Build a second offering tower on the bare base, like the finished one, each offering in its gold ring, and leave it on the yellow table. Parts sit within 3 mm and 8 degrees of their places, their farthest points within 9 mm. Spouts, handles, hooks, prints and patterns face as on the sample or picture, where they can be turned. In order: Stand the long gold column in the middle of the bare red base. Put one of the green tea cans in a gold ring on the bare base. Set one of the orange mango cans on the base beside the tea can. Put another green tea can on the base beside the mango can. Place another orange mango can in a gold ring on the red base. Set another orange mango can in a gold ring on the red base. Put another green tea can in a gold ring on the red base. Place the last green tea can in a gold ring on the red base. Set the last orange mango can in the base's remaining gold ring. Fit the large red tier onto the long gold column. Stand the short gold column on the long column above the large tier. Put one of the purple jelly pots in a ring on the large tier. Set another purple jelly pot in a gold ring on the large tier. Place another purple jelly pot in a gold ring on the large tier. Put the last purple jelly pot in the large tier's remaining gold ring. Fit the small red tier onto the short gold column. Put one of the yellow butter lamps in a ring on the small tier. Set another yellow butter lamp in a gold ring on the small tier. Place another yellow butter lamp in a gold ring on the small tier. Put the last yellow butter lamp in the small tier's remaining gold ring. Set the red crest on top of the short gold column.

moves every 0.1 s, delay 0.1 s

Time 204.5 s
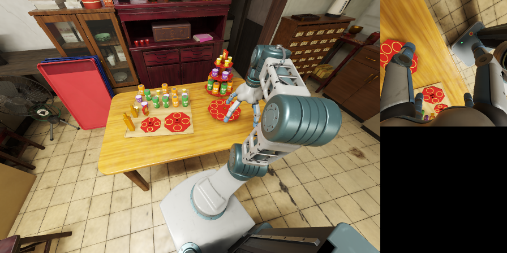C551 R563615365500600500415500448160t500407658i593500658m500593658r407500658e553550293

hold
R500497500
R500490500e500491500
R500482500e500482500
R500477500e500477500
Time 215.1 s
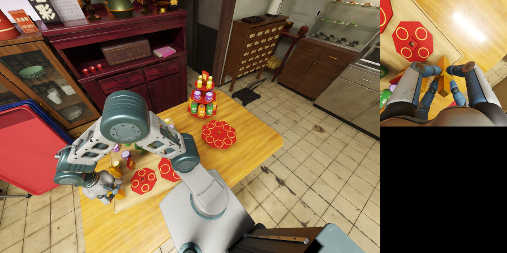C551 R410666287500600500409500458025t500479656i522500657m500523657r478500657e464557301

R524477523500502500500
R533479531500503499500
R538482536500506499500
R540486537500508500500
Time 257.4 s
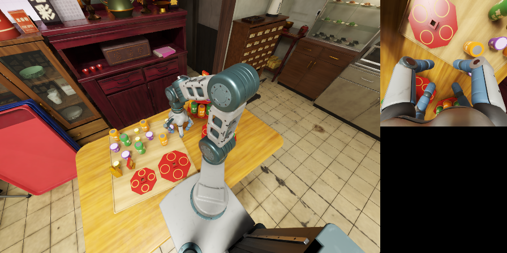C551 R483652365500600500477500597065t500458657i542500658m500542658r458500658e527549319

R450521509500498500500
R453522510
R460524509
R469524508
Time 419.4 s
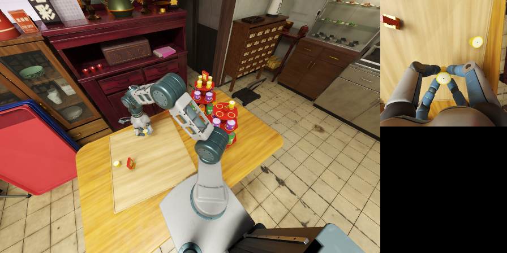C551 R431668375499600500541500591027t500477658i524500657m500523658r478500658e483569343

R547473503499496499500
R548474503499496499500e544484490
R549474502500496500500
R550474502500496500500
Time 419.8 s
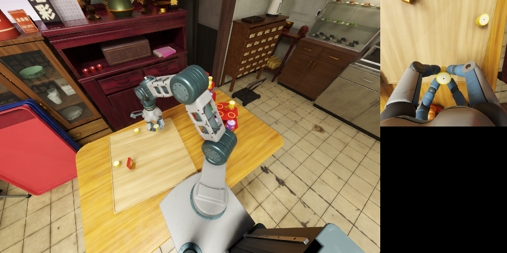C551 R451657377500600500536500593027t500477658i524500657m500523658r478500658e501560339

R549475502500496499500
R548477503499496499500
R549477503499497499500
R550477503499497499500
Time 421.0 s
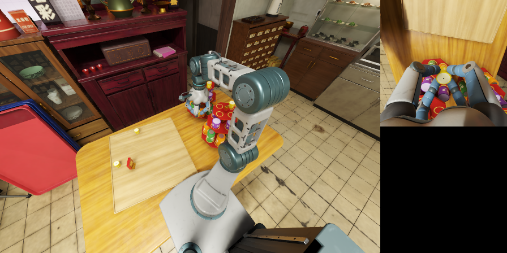C551 R514628380500600500519500598027t500477658i524500657m500523658r478500658e543549317

R551483502500498500500
R550486503500498499500
R545491502e513501495
R537498502500499499500
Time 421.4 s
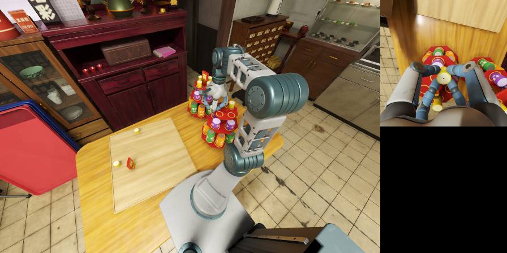C551 R535621382500600500515500599027t500477658i524500657m500523658r478500658e550549312

R524504501
R511507501
R503506501
hold
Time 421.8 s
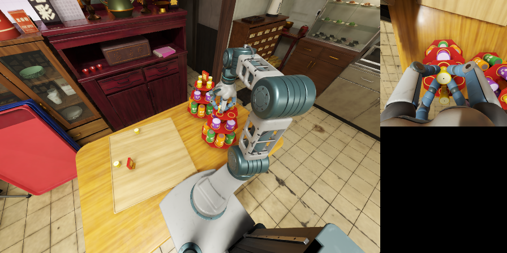C551 R544623382500600500515500599027t500477658i524500657m500523658r478500658e553549311

R500500500
hold
hold
R500504500
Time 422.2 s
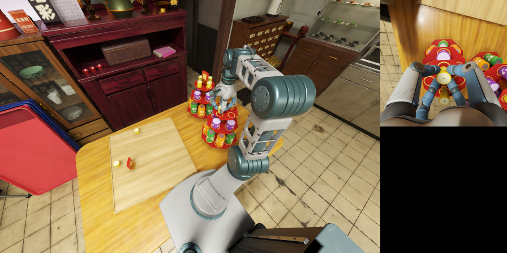C551 R544623382500600500515500599027t500477658i524500657m500523658r478500658e553549311

R499507500
R499508500
R500507500
R500505500
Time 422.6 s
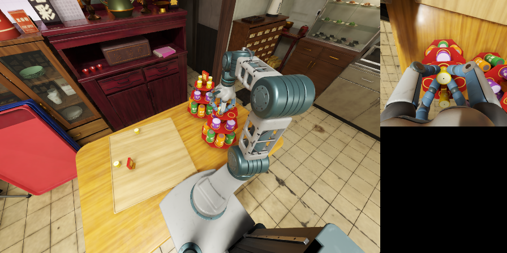C551 R544626382500600500515500599027t500477658i524500657m500523658r478500658e553550312

R500503500t500506497i491500496m500490495r510500496
Rt500502499i497500499m500496499r503500499
R500501500t500499500i501500500m500501500r499500500
Rt500497500i503500500m500503500r497500500
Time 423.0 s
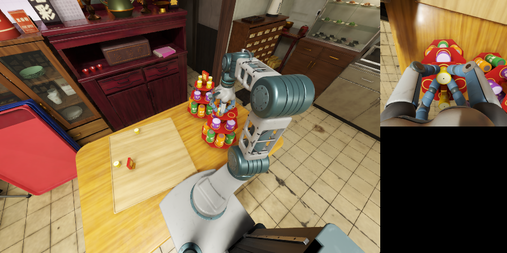C551 R544627382500600500515500599028t500476658i524500657m500523658r477500658e553550312

Rt500495500i505500500m500505500r495500500
R500500500t500493500i507500500m500508500r493500500
Rt500496500i504500500m500505500
Rr497500500
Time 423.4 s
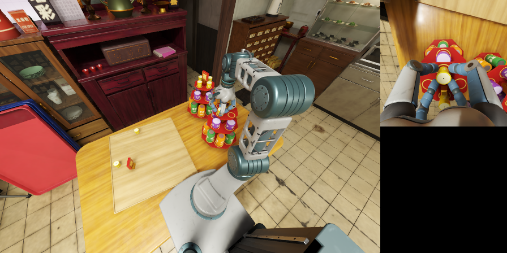C551 R544627382500600500515500599041t500470658i530500657m500529658r471500658e553550312

hold
hold
R500495500
R500490500
R499480500
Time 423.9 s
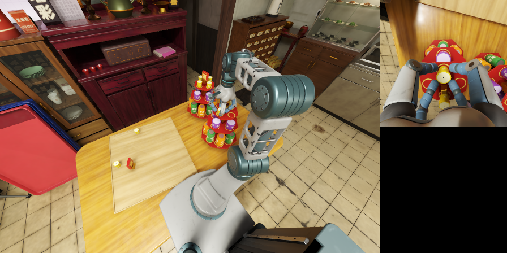C551 R544626382500600500515500599042t500469658i531500657m500531658r469500658e553550312

R497473500t500498500i502500500m500502500r498500500
R488472501
R476478502i502500500
R462490504
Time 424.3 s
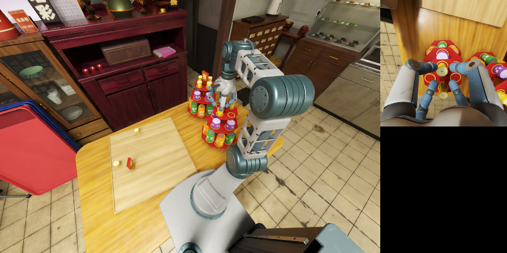C551 R540616382500600500515500599045t500468658i532500657m500532658r468500658e552549311

R451502504499499500500
R446513504499498500500
R446519505500498500500
R447521505500498501500
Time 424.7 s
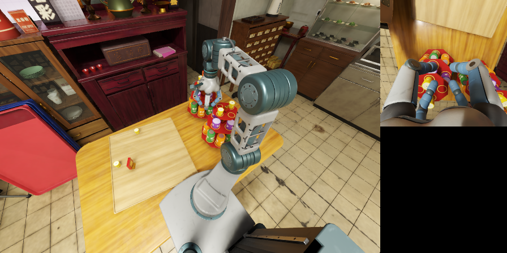C551 R520618384501600499513501599046t500467658i533500657m500532658r467500658e546549316

R448522504500498501500
R448523504
R448522504501498500500
R448522504501498501500e474507522
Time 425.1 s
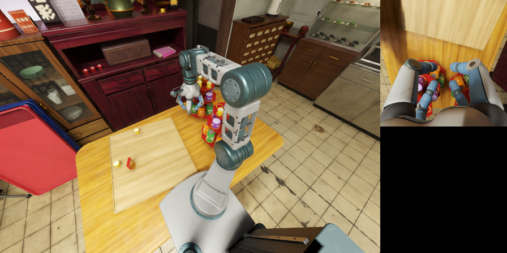C551 R498627386501600499511501599046t500467658i533500657m500532658r467500658e537550324

R448522504500498501500
R448522505500498501500
R447522505501498501500
R447522505501498501500
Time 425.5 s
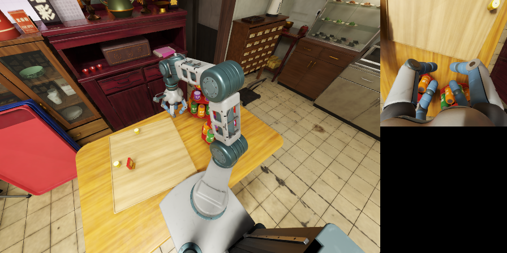C551 R476636387500600499508501600046t500467658i533500657m500532658r467500658e524554334

R449522504500498500500
R449523504500498500500
R448524504501498501500
R449524505501498501500
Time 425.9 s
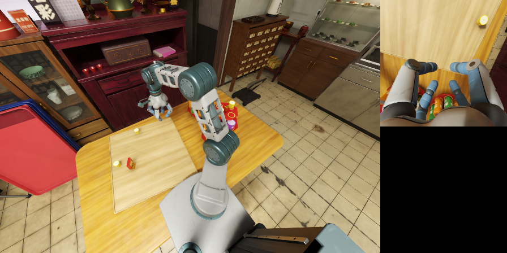C551 R454646389501600499505501600046t500467658i533500657m500532658r467500658e507559342

R449525505
R449526505501498501500e459526514
R450527504501497501500
R452528504
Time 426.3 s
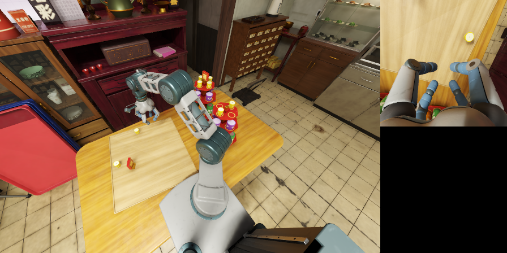C551 R432657391500600499502501600046t500467658i533500657m500532658r467500658e489568348

R451529504
R452531504500499500500
R456533504
R464534504501499501500
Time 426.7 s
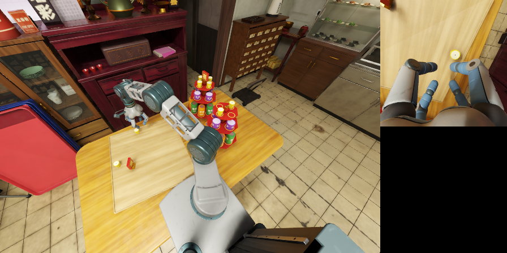C551 R412669392501600499501501600046t500467658i533500657m500532658r467500658e470581352

R473532503
R485524502
R494516502
R499508502
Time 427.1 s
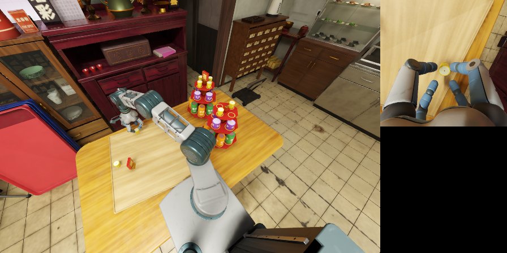C551 R402682392500600499500501600046t500467658i533500657m500532658r467500658e459593353

hold
hold
hold
R501505500
R500511500
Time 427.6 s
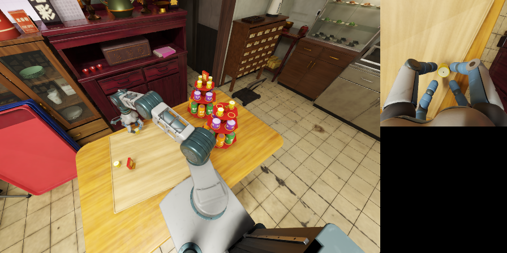C551 R402683393500600500500500600046t500467658i533500657m500532658r467500658e458594354

R500514500
R500513500t500501500i499500500m500498499r502500499
R501511499t500502500i498500500
R500508500
